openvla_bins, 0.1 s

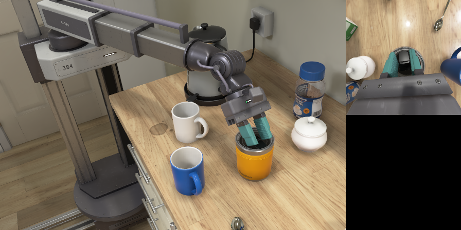R 199 52 834, 38 92 -4, -89 36 -29, 30. Camera 1595, -12 -79 -60

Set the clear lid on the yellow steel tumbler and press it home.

128 127 128 126 129 127 109
